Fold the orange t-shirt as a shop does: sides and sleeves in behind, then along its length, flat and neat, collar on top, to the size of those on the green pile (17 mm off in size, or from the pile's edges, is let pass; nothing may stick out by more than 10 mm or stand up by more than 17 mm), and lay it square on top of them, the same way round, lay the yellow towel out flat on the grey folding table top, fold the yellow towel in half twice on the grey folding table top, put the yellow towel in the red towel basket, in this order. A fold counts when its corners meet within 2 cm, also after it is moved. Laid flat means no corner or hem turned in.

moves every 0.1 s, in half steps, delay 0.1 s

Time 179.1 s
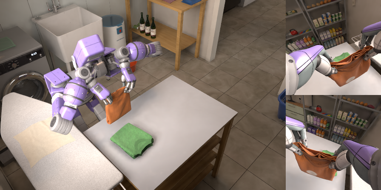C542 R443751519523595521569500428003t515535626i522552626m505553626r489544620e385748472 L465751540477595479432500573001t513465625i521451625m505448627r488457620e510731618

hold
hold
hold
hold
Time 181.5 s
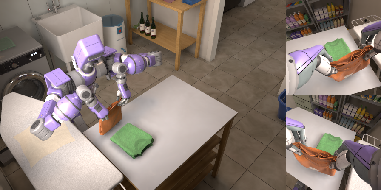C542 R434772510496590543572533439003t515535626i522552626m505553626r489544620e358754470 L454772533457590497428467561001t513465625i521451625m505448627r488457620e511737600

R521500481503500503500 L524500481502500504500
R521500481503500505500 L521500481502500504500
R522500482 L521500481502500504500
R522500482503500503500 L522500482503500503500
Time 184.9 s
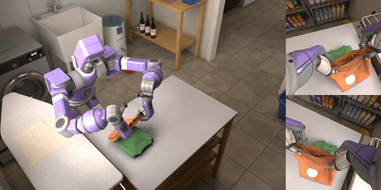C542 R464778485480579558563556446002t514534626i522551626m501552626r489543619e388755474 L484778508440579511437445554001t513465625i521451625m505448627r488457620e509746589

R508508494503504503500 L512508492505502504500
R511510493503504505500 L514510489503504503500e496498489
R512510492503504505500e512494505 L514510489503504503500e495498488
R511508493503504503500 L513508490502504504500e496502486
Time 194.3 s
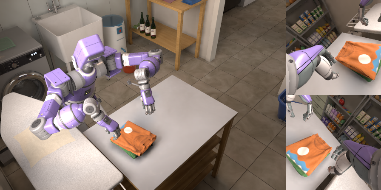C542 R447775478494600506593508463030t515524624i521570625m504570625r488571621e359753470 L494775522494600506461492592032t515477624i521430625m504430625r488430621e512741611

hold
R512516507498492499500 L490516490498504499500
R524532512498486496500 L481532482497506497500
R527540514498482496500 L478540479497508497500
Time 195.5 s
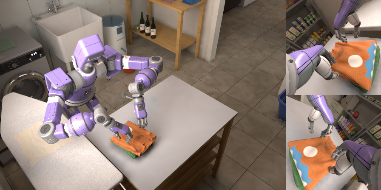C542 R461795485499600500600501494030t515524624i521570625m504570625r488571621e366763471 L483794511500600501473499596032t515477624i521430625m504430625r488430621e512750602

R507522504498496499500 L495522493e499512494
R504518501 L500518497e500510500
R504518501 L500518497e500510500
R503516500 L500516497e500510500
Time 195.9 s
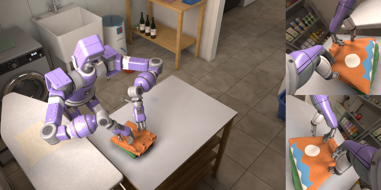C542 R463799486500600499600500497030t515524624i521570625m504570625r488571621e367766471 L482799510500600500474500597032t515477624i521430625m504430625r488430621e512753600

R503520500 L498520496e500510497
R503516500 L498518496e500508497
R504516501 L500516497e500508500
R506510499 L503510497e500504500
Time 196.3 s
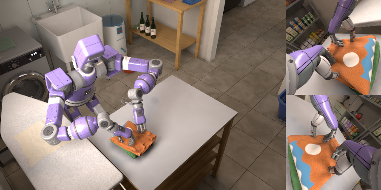C542 R464803486500600499600500497030t515524624i521570625m504570625r488571621e367768472 L482803509500600501474500597032t515477624i521430625m504430625r488430621e512755600

R507504495 L507504495
R506502492i500500501 L511502493
R508502491t500499501 L511502493
R509502492m500501501 L509502495t500499500
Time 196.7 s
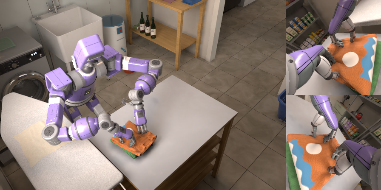C542 R465804485500600500600500497030t515524624i521569625m504570625r488571621e368768472 L484804508500600500474500597032t515477624i521430625m504430625r488430621e511755599

R508502494t499500500i501501500 L509502495
R508502494 L509502495
R509502492 L509502495
R509502492 L511500493i499500500
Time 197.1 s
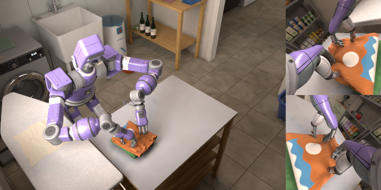C542 R467804484500600500600500497031t515523625i522569625m504570625r488571621e370768472 L485804507500600501474500597031t515476624i521430625m504430625r488430621e511755599

R508502491 L511500493
R508502491 L511502493m500499500
R508502494i499502500e504494498 L509502495
R508502494 L509502495t499500500
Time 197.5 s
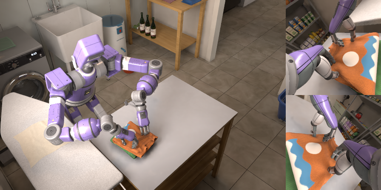C542 R469804482500600500600500497031t515523624i522569625m504570625r488571621e371768472 L487804506500600500474500597031t515476624i520430625m504431625r488430621e511755599

R508502491 L509500495
Ri500501501 L507500495
Rt499501500m500501500 Li501500501
Li501500500m500498501
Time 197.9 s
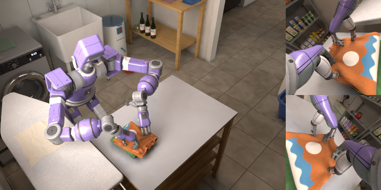C542 R470804481500600500600500497031t515523624i521570626m504570625r488571621e372768472 L489804505500600500474500597031t515476624i520430625m504430625r488430621e511756598

Lt501500500
Ri500501500m500501500 Li500499500
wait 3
R501492498t499498500i500503500m500504501r500502500 L500492500t500502500i500497500m500497500r500497500
R501482498t499491499i500510499m500510500r500508500 L500480500t500508500i500490500m499490500r500492500
R502476501t499483500i500517499m500516500r500513500 L500474500t500513500i500486500m499483500r500487500
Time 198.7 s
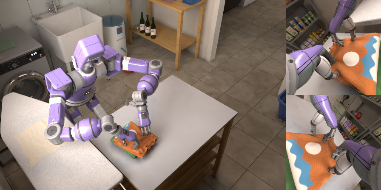C542 R470803481500600499600500497034t515523624i521572626m504572626r488572621e372767472 L489803505500600501474499597034t515477624i521428626m504428625r488428621e511755598

R502474501t500482500i500517500m500516500r500515500 L500474500t500517500i500485500m500484500r500485501
R500474500t501483500i500515500m500515500r500517500 L500476500t500518500i500485500m501485500r500483500
R500474497500502500500t501489500i500509500m500510500r500513500 L504476498t500513500i500488500m501490500r500487500e502482504
R505478484503508503500i500505500 L518476494502498501500
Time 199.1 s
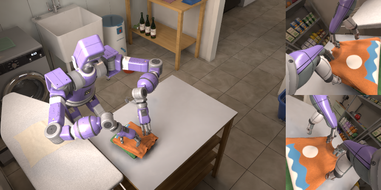C542 R470798481500600499600500497076t515502624i521593625m504592626r488592622e373765472 L489798505500600500474500597075t515498625i521408626m504407626r488408622e511753598

R510478469505512504500 L534478489503494503500
R512480463503514505500 L543482486505492504500
R512482463503514505500 L541480485505494504500
R513480462503514505500 L540480486505494504500
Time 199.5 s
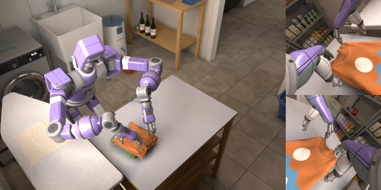C542 R472793474497600502599504488083t515498624i521596625m504596626r488596622e376762471 L496793502498600503470496595083t515502625i521404626m504404626r488403622e511750597

R510480462503516505500 L541482487505494504500
R510480462503516505500 L541482487505494504500
R512482460503516505500 L541480487505492504500
R512482463503514505500 L540480486505492504500
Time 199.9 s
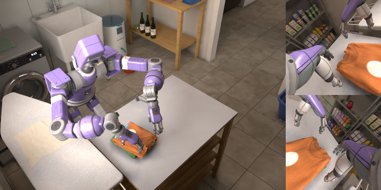C542 R474789466493600506597508477083t515498624i521596625m504596626r488596622e381759472 L505789500494600507466492594083t515502625i521404626m504404626r488403622e510748594

R512480463502514504500 L543480486505494504500
R513480462502514504500 L543480486505494504500e492484475
R510480462503514505500 L541482487505494504500e491482480
R510480462503516505500 L541480487506494502500
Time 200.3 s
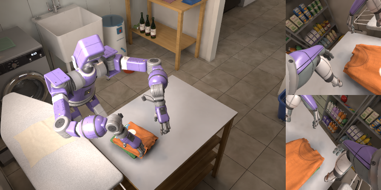C542 R477784458490599510593513466083t515498624i521596625m504596626r488596622e387755473 L514784497490599510462487591083t515502625i521404626m504404626r488403622e509745589

R511482465503514505500 L537482489506494502500
R506492479500508503500 L522490492
R502496494 L508496496500498500500
hold
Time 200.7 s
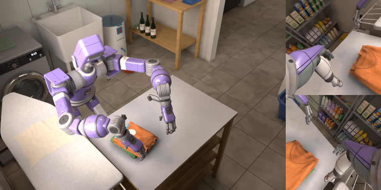C542 R478781452488598513590516459083t515498624i521596625m504596625r488596622e393751475 L520781495488598513459483590083t515502625i521404626m504404626r488403622e507743584

R500500500500500500500
hold
R500500500
hold
hold
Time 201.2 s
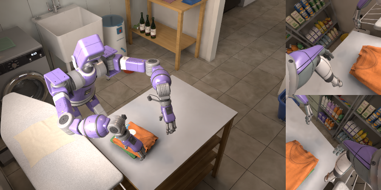C542 R478781452488598513590516459083t515498624i521596625m504596625r488596622e393751475 L520781495488598513459484590083t515502625i521404626m504404626r488403622e507743584

R504514508502500501500 L489514501502496501500
R509526518505498504500 L478526505506490502500
R511532522506498505500 L474532507507488504500
R508532522506498505500 L474530507507488504500
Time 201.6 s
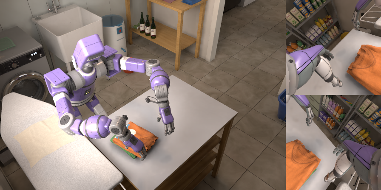C542 R479785455486598515590519460083t515498624i521596625m504596625r488596622e394752476 L517785496487598515455481587083t515502625i521404626m504404626r488403622e507744584

R509532523505498504500 L474532507507490504500
R509530523505498504500 L475530505506490502500
R509532523506498505500e509506505 L474532507506488502500
R508530519505498504500 L475530505507490504500
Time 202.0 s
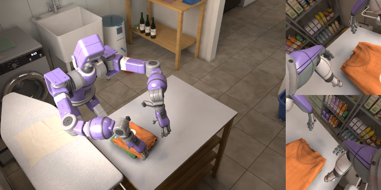C542 R481792460483597518590523462083t515498624i521596625m504596625r488596622e396755477 L511791497483597518448476582083t515502625i521404626m504404626r488403622e507746584

R504524511503498503500 L483524505506494502500
R499522507 L490520502
R497520503 L496520502
R497520503 L497520503e502504507
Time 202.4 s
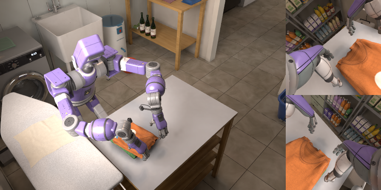C542 R482797462481596520590526464083t515498624i521596625m504596625r488596622e397757477 L508797498481596521445472579083t515502625i521404626m504404626r488403622e507748583

R497518503 L497520503e502502504
R497518503 L497520503
R496520502 L496520502
R496520502 L496520502
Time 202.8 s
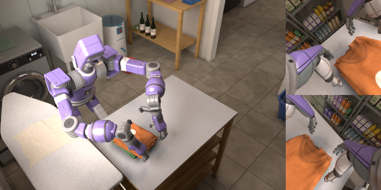C542 R481801463481596520590526464083t515498624i521596625m504596625r488596622e396759477 L507801499481596520445473579083t515502625i521404626m504404626r488403622e507749584

R497520503 L497520503
R497518503 L497516503
R495512503 L495510503
R492504504 L492504504
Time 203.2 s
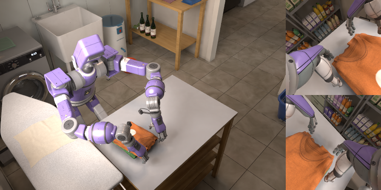C542 R480805464481596520590526464083t515498624i521596625m504596625r488596622e395762477 L507805499481596520445472579083t515502625i521404626m504404626r488403622e507751584

R489500507 L492502504
R489500507 L492500504
R489500507 L492500504
R489500507 L491500505
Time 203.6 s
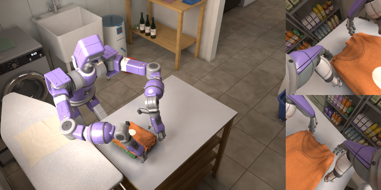C542 R478806465481596520590525464083t515498624i521596625m504596625r488596622e393763476 L505805500481596520445472579083t515502625i521404626m504404626r488403622e507752585

R489500507 L491500505
R489502504 L493500505
R491502505 L492500504
R489500507 L491502505
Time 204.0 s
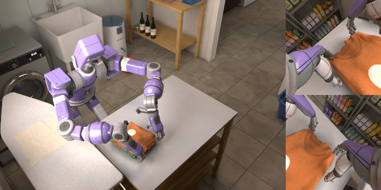C542 R476806466481596520590525464083t515498624i521596625m504596625r488596622e390763475 L503805501481596520445473579083t515502625i521404626m504404626r488403622e508752586

R489500507 L491502505
R489500507 L493500505
R491500505 L493500505
R491500505 L492500504
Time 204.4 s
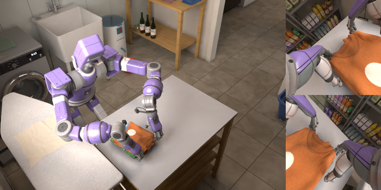C542 R473806468481596520590525464083t515498624i521597625m504596625r488596622e387764474 L501805502481596520445473579083t515502625i521404626m504404626r488403622e508752587

R491500505i500499500 L492500504
R491500505 L492500504
R491500505 L492500504
R492500504i500499500 L492500504
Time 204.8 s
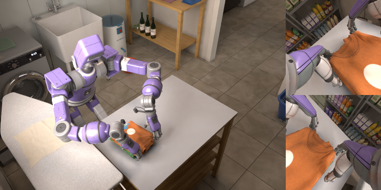C542 R472806469481596520590525464083t515498624i521596625m504596625r488596622e385764474 L500805503481596520445473579083t515502625i521404626m504404626r488403622e508752587

R493500505 L492500504
R491500505 L493500502
R491500505 L493500502i500501500
R491500505 L490500502
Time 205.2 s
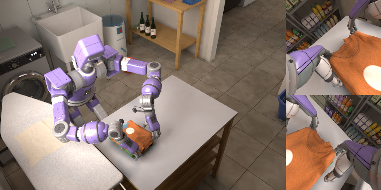C542 R470806470481596520590525464083t515498624i521596625m504596625r488596622e383764473 L498805504481596520445473579083t515502625i521403626m504404626r488403622e508752588

R492500504 L492500504
R492500504 L492500504
R491500505 L492500504
R491500505 L492500504i500501500
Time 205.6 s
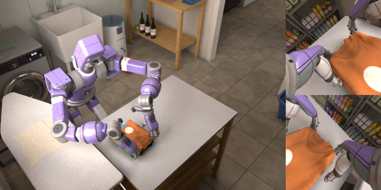C542 R468806471481596520590525464083t515498624i521596625m504596625r488596622e381765473 L496805504481596520445473579083t515502625i521404626m504404626r488403622e509752588

Li500501499
Ri501499501
hold
hold
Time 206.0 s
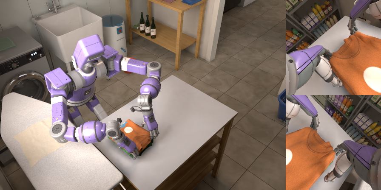C542 R467806471481596520590525464083t515498624i521596626m504596625r488596622e380765473 L495805505481596520445473579083t515502625i521404625m504404626r488403622e509752588

hold
R504498498 L504498498
R508496494 L508496494i500500501e500492500
R510494490i500500499e510490500 L512494492
R510494490i499501499 L512494492
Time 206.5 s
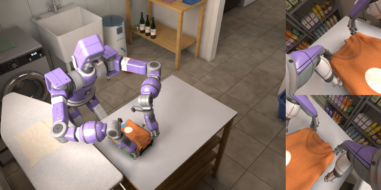C542 R468805470481596520590526464083t515498624i522595626m504596625r488596622e381765473 L496805504481596520445472579083t515502625i521404625m504404626r488403622e509751588

R510494490 L512494492
R509494492 L511494493
R504482493 L510484498
R498472493 L509472502
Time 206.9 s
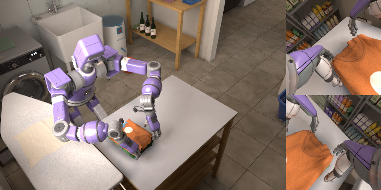C542 R470804468481596520590526464083t515498624i521596625m504596626r488596622e383763473 L499803503481596521445472579083t515502625i521404626m504404626r488403622e508750587

R495468493 L509466505
R495468493 L509468505
R495468493 L509470505
R495468493 L510468503
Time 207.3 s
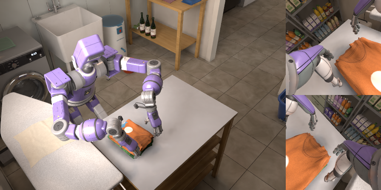C542 R469796467481596520590525464083t515498624i521596625m504596625r488596622e383760473 L501796503481596520445473579083t515502625i521404626m504404626r488403622e508748588

R497468495 L507468504
R495468493498500499500 L508468506498500499500
R481470495495500496500 L507470516495504496500
R468470497492500494500 L507470526491510495500
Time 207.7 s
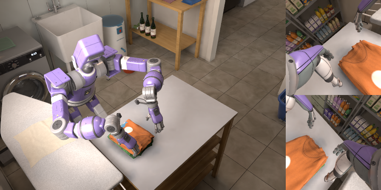C542 R468790465482596519590524464083t515498624i521596625m504596625r488596622e383757472 L503789505482596519445474579083t515502625i521404626m504404626r488403622e509745589

R463472498492498491500 L506472531489512494500e512488549
R461472497492498491500 L506472533491512492500
R463474495491498492500 L506472531491510492500
R463474495491500492500 L506474531489510494500
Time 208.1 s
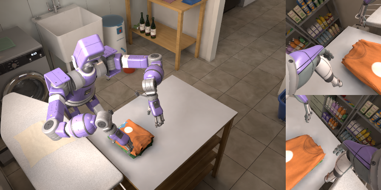C542 R460783464488598513592516463083t515498624i521596625m504596625r488596622e373756470 L504783511489598513451483586083t515502625i521404626m504404626r488403622e511743598

R463472498492500491500e448488497 L506474531489512494500
R464474496494498492500 L506474531489512494500
R478484498495498496500 L503484518
hold
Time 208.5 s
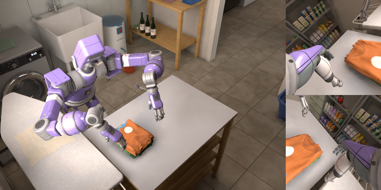C542 R452778464494600506593508463083t515498624i521596625m504596625r488596622e363754470 L506778518494600506458492590083t515502625i521404626m504404626r488403622e512742609

L501500498
L500500500500500500500
hold
hold
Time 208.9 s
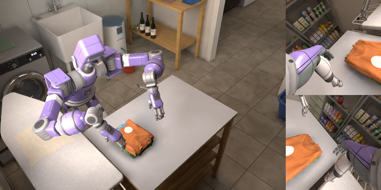C542 R452778463494600506593508463083t515498624i521596625m504596625r488596622e362754470 L506778518494600506458492590083t515502625i521404626m504404626r488403622e513742610

hold
B499500500
B492504500
B479510500
B465516501
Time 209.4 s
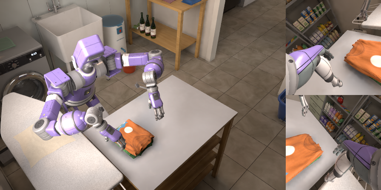C542 R452778465494600506593508463083t515498624i521596625m504596625r488596622e362754471 L505778519494600507458491590083t515502625i521404626m504404626r488403622e512742611

B455520501
B451522501
B452522500
B459518500
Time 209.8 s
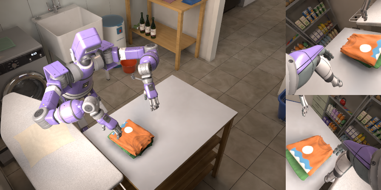C542 R445778486494600506593508464083t515498624i521596625m504596625r488596622e356754489 L498778541494600506458492590083t515502625i521404626m504404626r488403622e506742630

B471513501
B486506501
hold
hold
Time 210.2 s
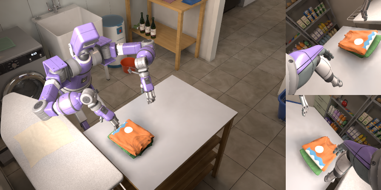C542 R441777498494600506593508464083t515498624i521596625m504596625r488596622e351754504 L494777553494600506457492590083t515502625i521404626m504404626r488403622e501742644

R500502497
hold
hold
hold
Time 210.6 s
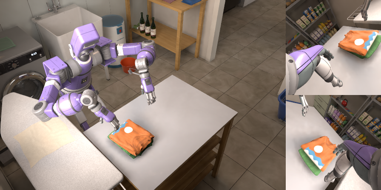C542 R441778497494600506593508464083t515498624i521596625m504596625r488596622e351754503 L495777551494600506458492590083t515502625i521404626m504404626r488403622e501742643

hold
hold
R496506505496504492500t500501500i500498500m500499500r500499500 L482506493490496500500r500501500
R492514509494508485500t500506500i500492500m500494500r500493500 L466514485480492499500t500494500i500506500m500506500r500507500
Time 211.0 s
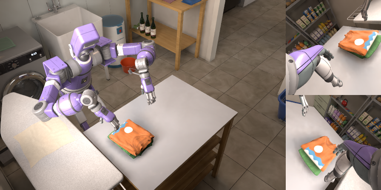C542 R441778497495600506593507463083t515498624i521596625m504596625r488596622e351754503 L494778551494600505457493590083t515502625i521404626m504404626r488403622e501742643

R490516512494510482500t500512500i500487500m500488500r500488500 L457516483476490498500t500489500i500511500m500511500r500512500
R491514514494510479500t500511500i500487500m500488500r500488500 L457516483477490499500t500490500i500511500m500511500r500512500
R493514512494510479500t500511500i500487500m500488500r500488500 L459516484476490501500t500490500i500511500m500512500r500512500
R493516512494510482500t500510500i500493500m500488500r500488500 L460516483476490501500t500490500i500511500m500512500r500512500
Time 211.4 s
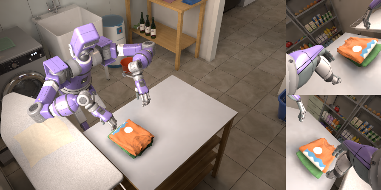C542 R440781500509600500590492456058t515509625i521581625m504583626r488584622e342757504 L485781547495599487451509586061t515492625i521416626m504415626r488416622e501746645

R493516512494510482500t500510500i500495500m500495500r500495500 L460518483476490498500t500491500i500510500m500507500r500505500
R491516511492508481500t500498500i500499500r500496500 L457518483476490498500t500492500m500506500r500504500e499522486
R490516512492508481500t500506499i500493499m500497499 L457518483477490499500t500494499i500505499m500504499
R491518514494510482500t500501500i500498500m500497500 L458516481477490499500t500500499i501500500m500502500
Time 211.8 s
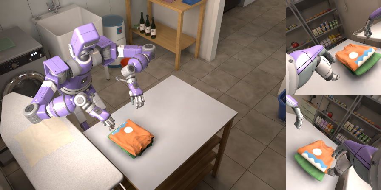C542 R438785502523597494584477451044t515516625i521575625m504576626r488575622e334760506 L476785542498595469444525579039t515481625i521427626m504426626r488425622e501751643

R493518512494510482500t500506499i500498500 L458518481476490501500t500499500i500499500
R493518512492510481500t501514497i500494499m500496499 L458518481476490501500
R493518512494510479500t500501500i500501500m500500499 L457518483476488498500t500499500
R493516512495508481500m500501500 L457516483476490498500e488542461
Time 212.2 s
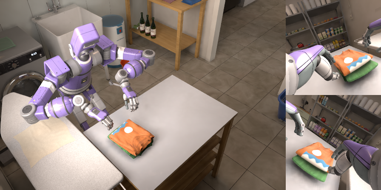C542 R437788505536592487576462447028t516527623i521569624m504571625r488574622e328764508 L467788538501588452438538569037t515479624i521427625m504427626r488426622e500760637

R493516512494508482500 L457518480476490498500e484542456
R493516512493510484500 L461518481477490499500
R495510506496506489500 L478510489487494500500
R497504503 L493504496494498501500
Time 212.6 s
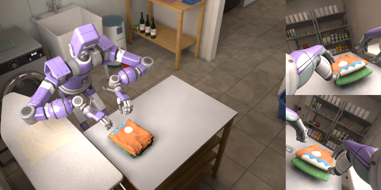C542 R436791507547586480566451444036t515521624i521573625m504573625r488574622e324768511 L458791533505579438434549557037t515479624i521427625m504427626r488426622e497769628

hold
hold
L500500500
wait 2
R503510497495500493500 L503510497495500493500
